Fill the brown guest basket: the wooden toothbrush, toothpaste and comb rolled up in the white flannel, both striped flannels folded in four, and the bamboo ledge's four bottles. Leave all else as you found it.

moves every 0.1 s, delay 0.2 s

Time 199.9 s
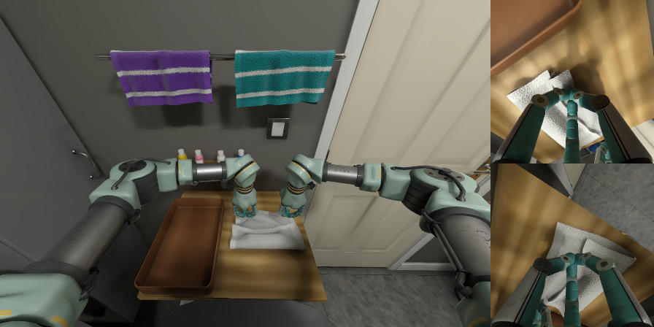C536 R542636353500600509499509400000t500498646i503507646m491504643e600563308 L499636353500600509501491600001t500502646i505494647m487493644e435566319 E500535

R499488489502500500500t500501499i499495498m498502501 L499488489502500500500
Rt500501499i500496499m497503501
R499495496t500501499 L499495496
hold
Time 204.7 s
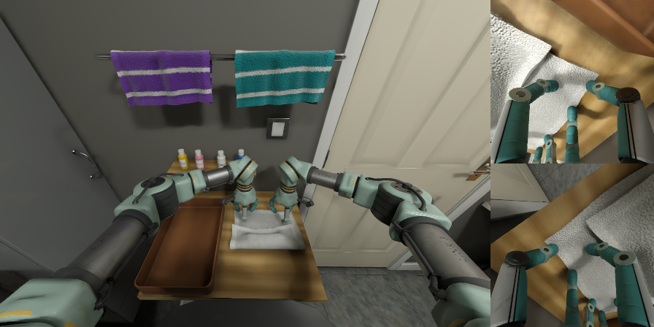C536 R540647360499600500413500451050t500467647i529516647m472516647e590577312 L499647362500600500414500551049t500533646i528484647m472484647e444579318 E500535

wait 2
Rt500505500i496497500m505497500 Lt500495500i496502500m504502500
hold
Rt500505500i495497500 Li496502500
Rt500505500i495498500m505497500 Lt500495500i496502500m504502500
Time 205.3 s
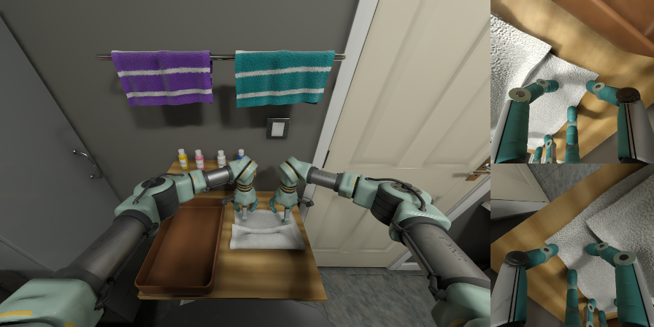C536 R540647361499600501413500451048t500468647i528516647m472516647e590577312 L499647362500600500414500551049t500532646i528484647m472484646e444579319 E500535

Rt500505500i495498500m505497500 Li496502500
Rt500505500i495498500 Lt500495500i496502500m503502500
Rt500505500i495497500m505497500 Lt500495500i496502500m504502500
Rt500505500i495497500m505497500 Li496502500
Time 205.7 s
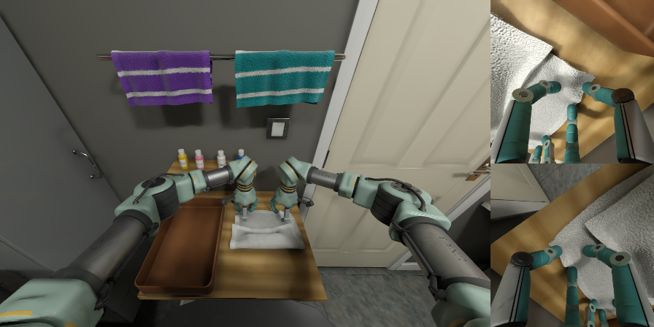C536 R540647361499600501413500451036t500474647i523514647m478513647e590577312 L499647362500600500414500551038t500526646i524486646m476486646e444579319 E500535

Rt500505500i495497500m506497499 Lt500496500i496502500m504503500
Rt500505500i495497500m506496499 Lt500496500i496502500m504503500
Rt500505500i495497500m507496499 Lt500496500i496502500m504503500
Rt500505500i495497500m506496499 Lt500496500i496502500m501501499
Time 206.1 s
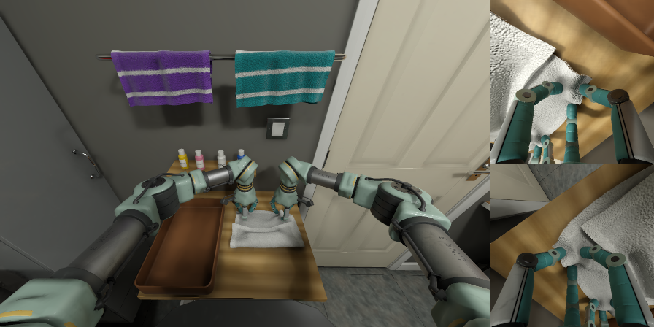C536 R540647361499600501413500451027t500480647i518511647m480512648e590577312 L500647363500600500414500551031t500521646i521488646m477486647e445579319 E500535

Rt500505500i495497500m502498499 Lt500496500i496502500m500501499
Rt500505500i494497500 Lt500496500i496502500
Rt500505500i494497500 Lt500496500i496502500m500501500
Rt500506500i494496499 Lt500496500i496503500
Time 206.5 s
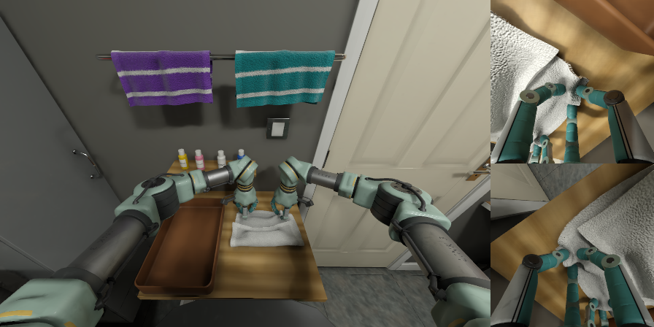C536 R540647361499600501413500450017t500486647i514508647m483511648e590577312 L500647363501600501414500551025t500516646i517490646m477486647e444579318 E500535

Rt500506500i493495499 Lt500496500i496503500
Rt500505499i498497498 Lt500496500i496503500
Rt500510495i487491492m513492494 Lt500496500i496503500
R500503499t500518489i477485484m524486487 Lt500495500i495503500
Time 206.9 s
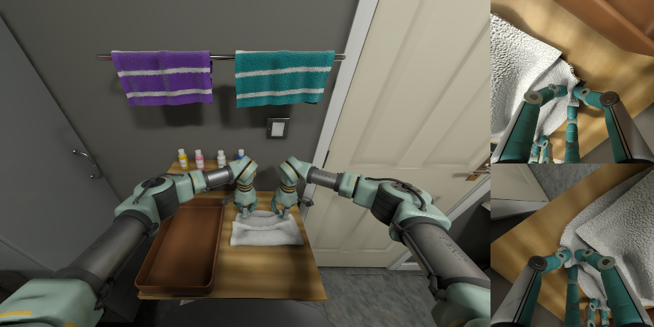C536 R540647361499600501413500451013t500490648i510507649m482511648e590577312 L500647363500600501414500551020t500511646i513492647m477486647e444579319 E500535

Rt500523485i470481477m530482480 Lt500495500i499501500
Rm526486482 Lt500497499i498502499
Lt500490495i487508493m512507496
Ri472481478 Lt500483489i477514485m522513489
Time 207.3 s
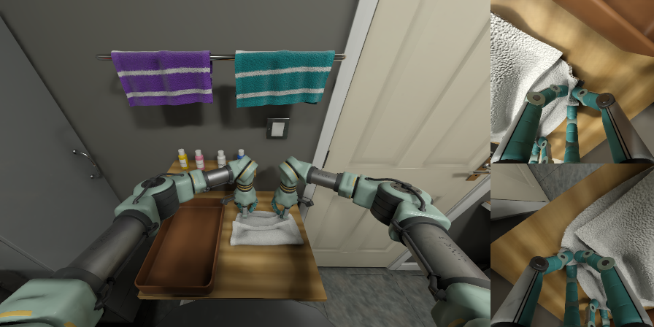C536 R540647361499600501413500451006t500493647i508508647m487506646e590577312 L500647363500600500414500551017t500508648i512492648m477486647e444579319 E500535

Lt500478485i471518478m528516483
Li472518479m523515485
Li473518480m518512488
Lt500480487m517510490
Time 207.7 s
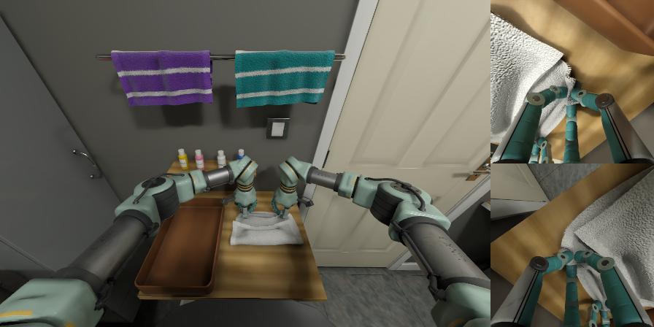C536 R540647361499600501413500450006t500493647i508508647m487506646e590577312 L500647362500600500414500551008t500506646i510491646m486490643e445579319 E500535

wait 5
R501497499 L498497498
R500492498501501499500 L499493497501500500500
R499485498502501499500 L499485495503500500500
R499478497504501499500 L500479493504500500500
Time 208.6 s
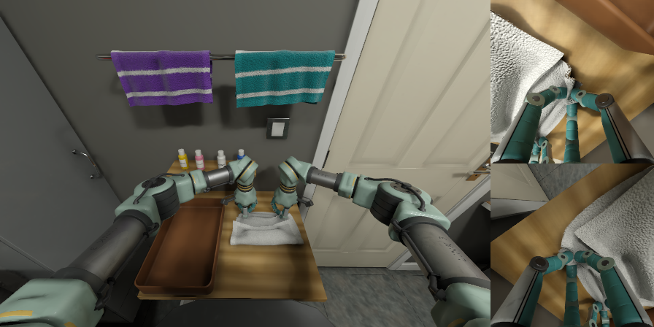C536 R539647361499600501413500450006t500493647i508508647m487506646e590577312 L500647362500600500414500551006t500505646i510491646m487492643e445579318 E500535

R499474494 L499474490504499500500
R500472491504500500500 L499473488504499500500
R500474487503500500500 L498473485
R500475484503500500500 L499475483503500500500
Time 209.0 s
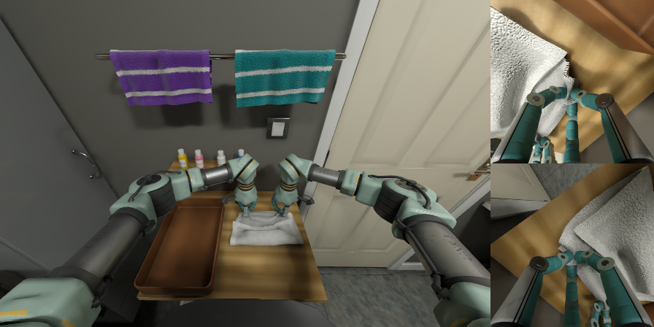C536 R539642360500600503413501451006t500493647i508508647m487506646e592574311 L500642360500600503414499551006t500505646i510491646m487493643e442576318 E500535

R500477481503500500500 L498477481503500500500
R499478479503500500500 L498478480503500500500
R500480477503500500500 L498480478503500500500
R499481476503500500500 L498481476503500500500
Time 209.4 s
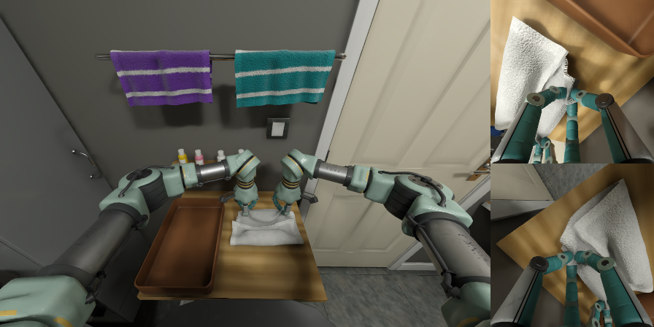C536 R539635356500600506413503451006t500493647i508508647m487506646e596570310 L500635356500600507414497551006t500505646i510491646m487493643e438572319 E500535

R500485475503500500500 L499484474503500500500
R499487474503500500500 L499487474503500500500
R499490474503500499500 L498491475503500500500
R499493476503500499500 L498493476503500501500
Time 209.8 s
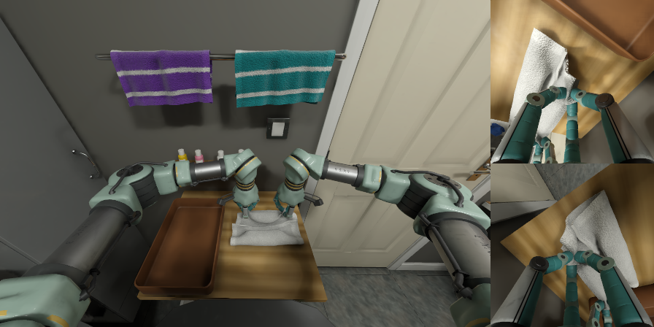C536 R539629350499599510413504451006t500493647i508508647m487506646e600567308 L500629350501599510414495551006t500505646i510491646m487493643e434569319 E500535

R499495479 L498495479
R500497483502500500500 L499496483502500500500
L499498489
R500498493
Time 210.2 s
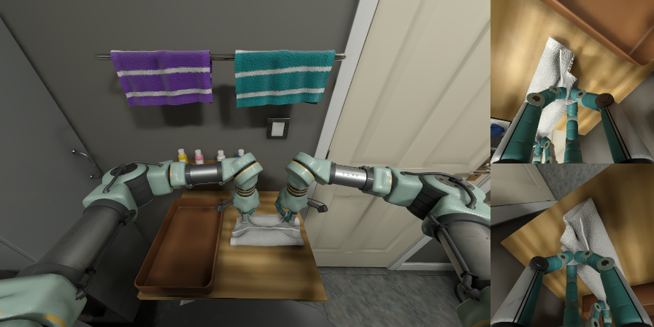C536 R539627343500599513413506451006t500493647i508507647m487506646e603566307 L500627343500599514414493551006t500505646i510491646m487493643e431568319 E500535

hold
hold
hold
R499500504 L499499503499500500500
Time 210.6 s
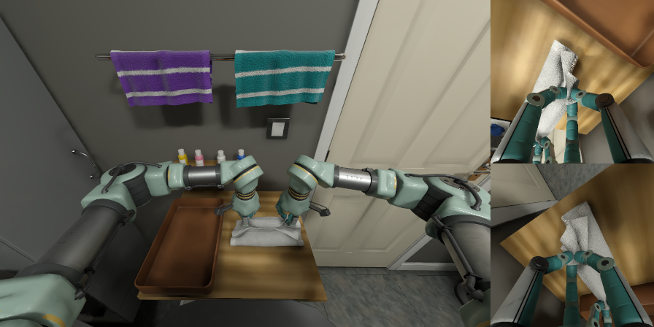C536 R539627340500599514413507451006t500493647i508507647m487506646e604567306 L500627341500599515414493550006t500505646i510491646m487493643e431569319 E500535

R500501510499500500500 L499500509
R500503519498500500500 L499503518497500500500
R500506525496500500500 L499506525497500500500
R500510528496500500500 L499511529496500500500
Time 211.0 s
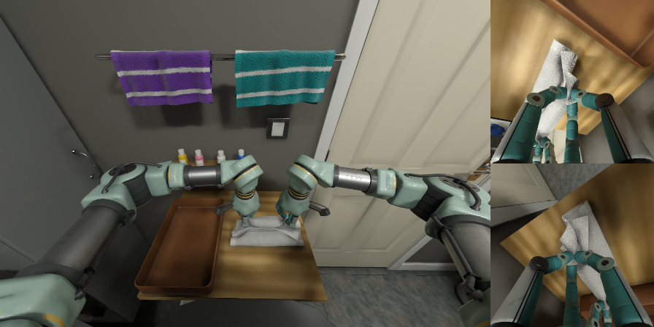C536 R539627341500599514413507451006t500493647i508507647m487506646e604567306 L500627341500599514414493551006t500505646i510491646m487493643e431569319 E500535

R500514529496500500500 L499514529496500500500
R500518527496500500500 L499518527496500500500
R500521526 L499521525497500500500
R500524524497500500500 L499523524497500500500
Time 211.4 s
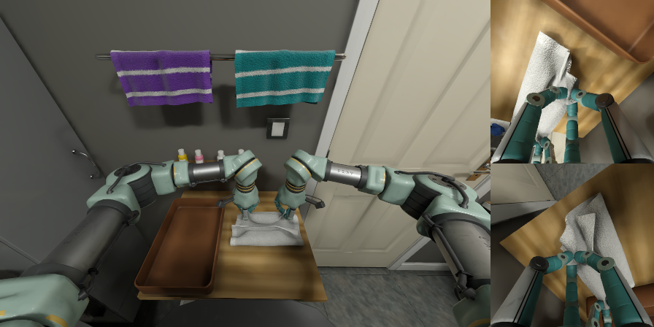C536 R539630349499600510413504451006t500493647i508508647m487506646e600568308 L500630349500600510414495551006t500505646i510491646m487493643e434570319 E500535

R500525522497500500500 L499524522497500500500
R500525519497500499500 L499525519497500500500
R500524515497500499500 L499524515497500500500
R500521510497500500500 L499521511498500500500
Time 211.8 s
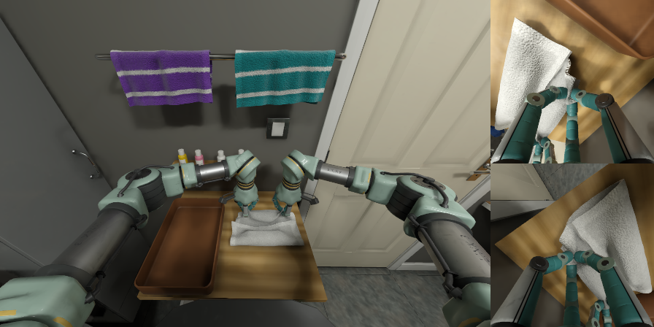C536 R539636356499600506413502451006t500493647i508508647m487506646e595571310 L500637357500600506414497551006t500505646i510491646m487493643e438573319 E500535

R500516507 L499516506498500500500
R500510503 L499510503
R499505501
hold
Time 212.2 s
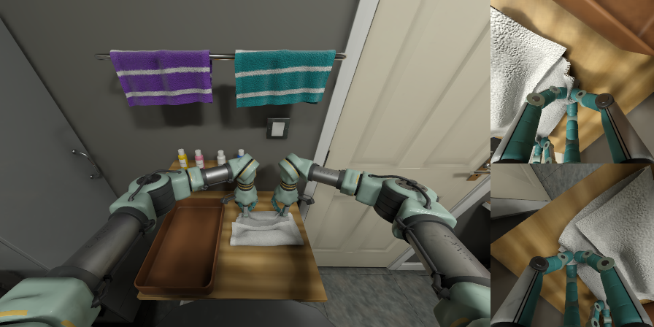C536 R539643360500600503413501451006t500493647i508508647m487506646e591575312 L500643361500600503414499551006t500505646i510491647m487493643e443577318 E500535

hold
hold
Rt500521487i473481478m525487483 Lt500481488m516509490
Rt500510492i483487486m516492489 Lt500491493i484513488m509505495
Rt500490498i504499496m499502497 Lt500512499i503502497m495497501
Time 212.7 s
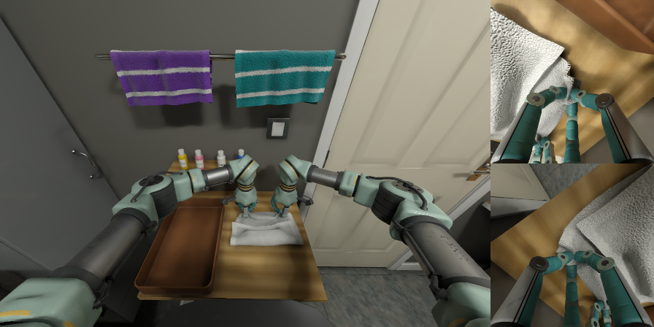C536 R539645361499600502413500451006t500493647i508508647m487506646e590576312 L500645361500600502414499551006t500505646i510491647m487493643e443577318 E500535

Rt500477500i519508499m486509501 Lt500526501i517494500m486491504
Rt500474501i521510500m484512502 Lt500527501i519491500m485490504
Rt500479501i519510501m485510502 Li517491502m487492503
Rt500493501i508505501m494504501 Lt500506500i507496501m494497501
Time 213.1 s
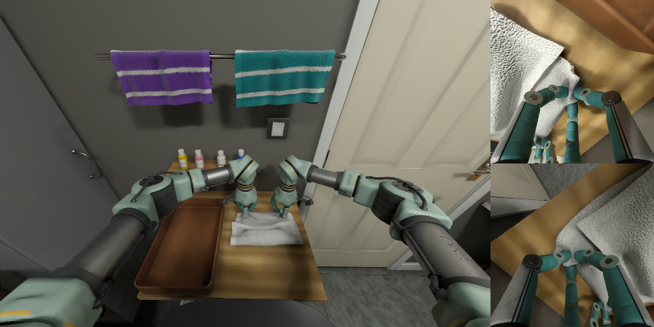C536 R539645361499600502413501451017t500484645i512508645m484508644e590576312 L500645361500600502414499551019t500516645i514492645m482490644e443578318 E500535

Lm499499500
Rt500502500i500500501
Lt500499500
hold
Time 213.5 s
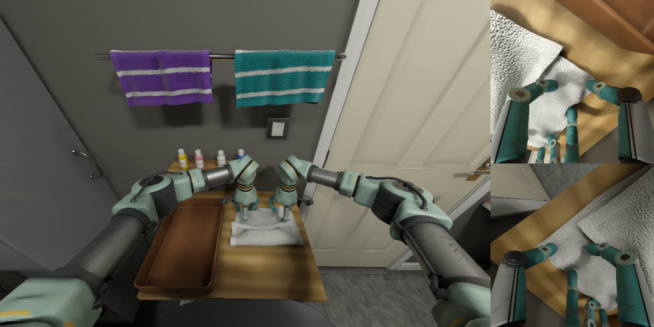C536 R539645361499600502413501451052t500465647i529517646m471517647e590576312 L500645361500600502414499551051t500534646i529483647m471483647e443577318 E500535

hold
hold
R500498499
R500497499 L499498499
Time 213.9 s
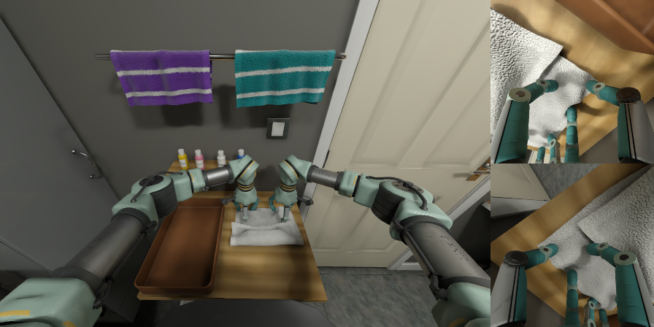C536 R539645361499600502413501451051t500467646i529517647m471517647e590576312 L500645361500600502414499551050t500533646i529484647m471483647e443577318 E500535

L499497499
R499497500
R499497500 L499496499
R499497500
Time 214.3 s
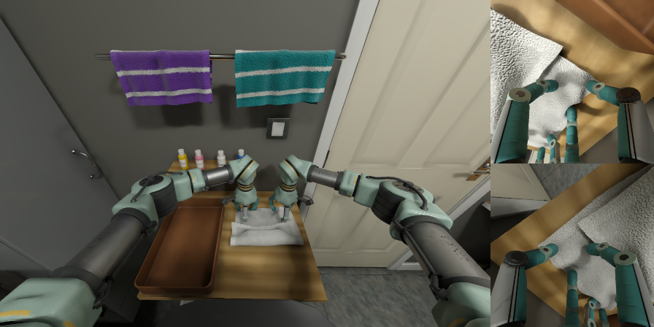C536 R539645361499600502413501451051t500467646i529517647m471517647e590575312 L500645362500600502414499551050t500533646i529484647m471483647e443577318 E500535

R499496499 L499497499
L499497499
R499495498 L499495498
R500493497 L499493497
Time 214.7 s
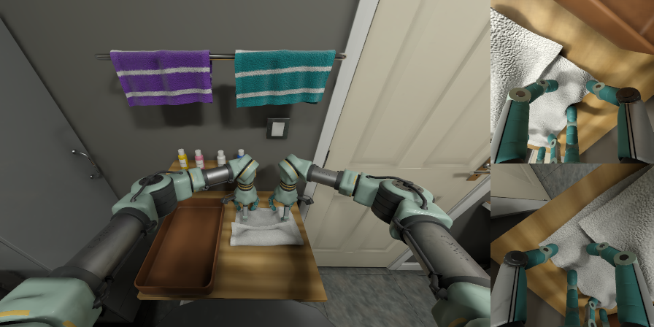C536 R539645361499600502413501451051t500467646i529517647m471517647e590575312 L500645362500600502414499551050t500533646i529484647m471483647e443577318 E500535

R500489495 L499489495
R500484491 L499484492
R499480486 L499479486
R499477481 L499476481
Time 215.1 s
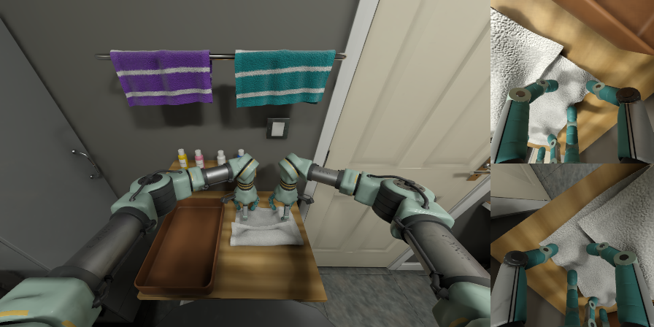C536 R539643361499600502413501451051t500467646i529517647m471517647e591574312 L500643361500600502414499551050t500533646i529484647m471483647e443576319 E500535

R499475475 L499475474e488491501
R499475471 L499475471e487494500
R499479472 L499479472e489495500
R499484477 L499485477
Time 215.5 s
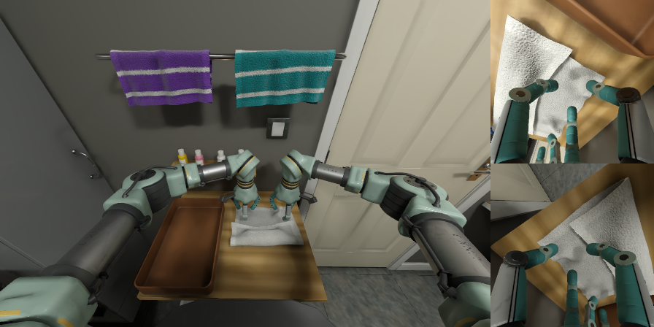C536 R539637356499600503413501451051t500467646i529517647m471517647e594571311 L500637357500600502414499551050t500533646i529484647m471483647e439573319 E500535

R499490485 L499491485
hold
hold
hold
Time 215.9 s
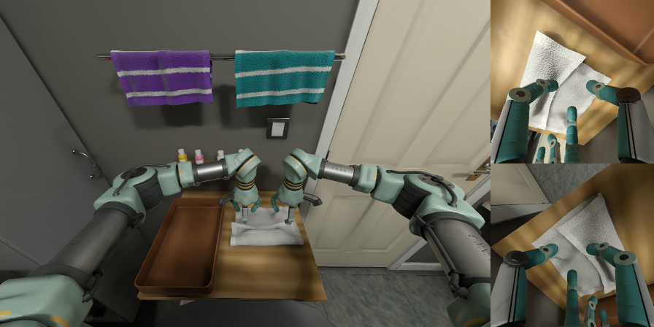C536 R539632349499600503413501451051t500467646i529517647m471517647e598568309 L500632350500600502414499551050t500533646i529484647m471483647e436571319 E500535

hold
R502503504501500499500 L496504502502500500500
R505509510503500499500 L493510507503500500500
R508517518505500499500 L489518512505500500500
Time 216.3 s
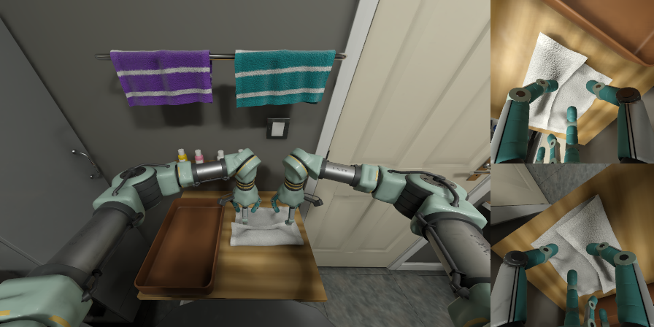C536 R539631349499600502413501451051t500467646i529517647m471517647e598568309 L500632349500600502414499551050t500533646i529484647m471483647e435571319 E500535

R510522522506500500500 L487523515506500500500
R509522519506500500500 L489523513507500500500
R507520513505500500500 L492521508
R503517506504500500500 L496518503504500500500
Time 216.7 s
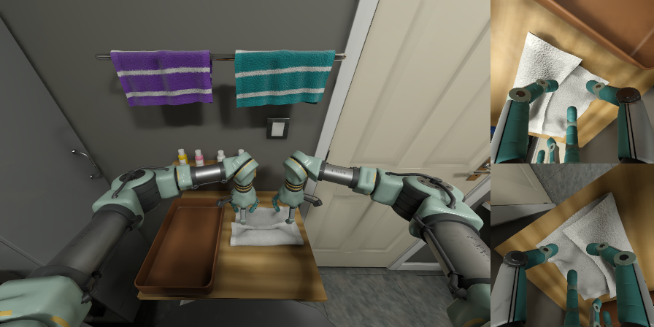C536 R541636353500600506413503451051t500467646i529517647m471517647e598570309 L498636352500600506414497551050t500533646i529484647m471483647e434574318 E500535

R501515502 L498514500
R500512499 L499511499
R499509499 L499508499
R499506499 L500505499
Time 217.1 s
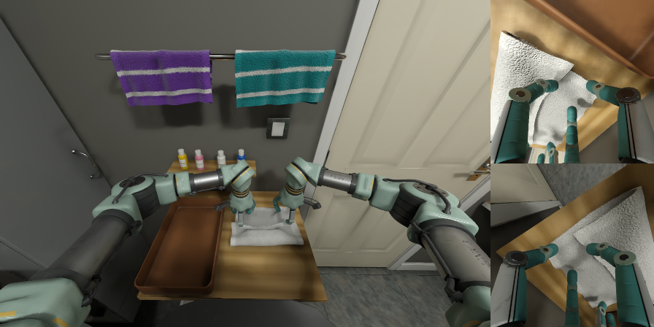C536 R543642357500599510413505451051t500467646i529517647m471517647e598574308 L496642355500599511414495551050t500533646i529484647m471483647e433578317 E500535

hold
hold
hold
Ri499500500
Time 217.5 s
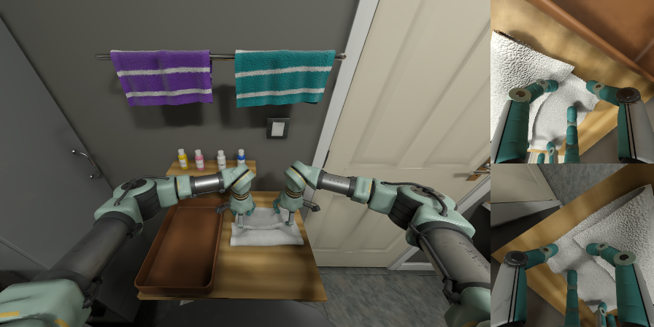C536 R543645357500599511413505451051t500467646i529517647m471517647e598576308 L496645355500599511414494551050t500533646i529484647m471483647e433579317 E500535

hold
L499499499
Ri499500499
L499499498i499499499
R499499497 L499499497
R499499495 L499499494
R499499491i501500501 L499499491
R500499488 L499499489
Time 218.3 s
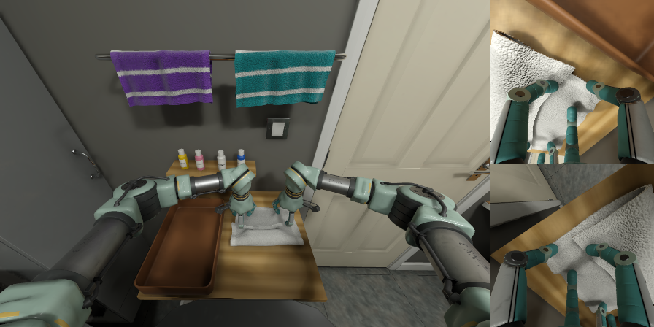C536 R543645357500599511413505451050t500467646i528516646m471517647e598576308 L496645354500599511414494551050t500533646i528483646m471483647e433580317 E500535

R500498487 L499499487i501500501
R499498486 L499499486
R499499486 L499499486i502500501
R499499486 L499499486
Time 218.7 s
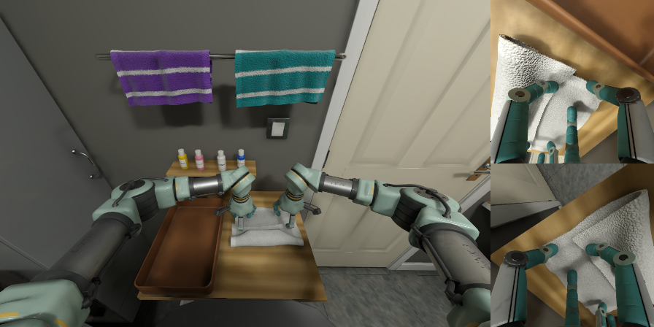C536 R543645354500599511413505451050t500467646i528516647m471517647e600577307 L496645352500599511414494551050t500533646i527483646m471483647e432580317 E500535

R500499486i501501500 L499499486
R499499486 L499499486
R499499486 L499499486
R499499487 L499499487i502499501
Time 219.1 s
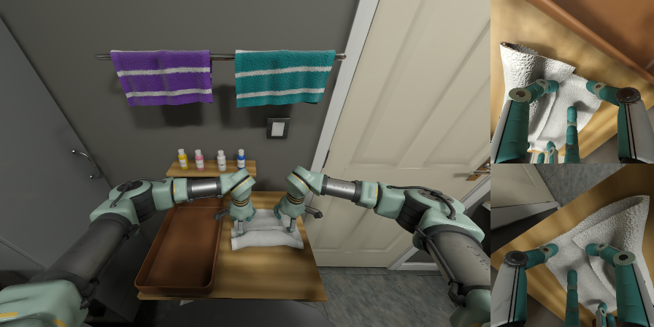C536 R543645350500599511413505451050t500467646i528516647m471517647e601577306 L496645348500599511414494551050t500533646i528484646m471483647e430580316 E500535

R499499490 L499499489
R500499492 L499499492
hold
hold
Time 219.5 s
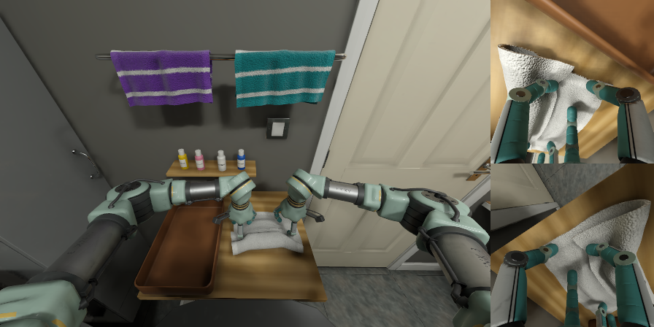C536 R543645347500599511413505451050t500467646i528516647m471517647e603577305 L496645344500599511414494551050t500533646i529484647m471483647e429581316 E500535

hold
R499498498 Li501499500
Ri502501500
hold
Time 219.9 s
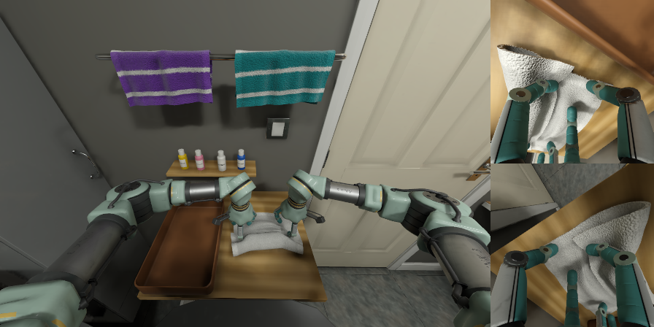C536 R543645346500599511413505451050t500467646i528516647m471517647e603577305 L496645344500599511414494551050t500533646i529484647m471483647e429581316 E500535

hold
R499499499
Li502499500
hold
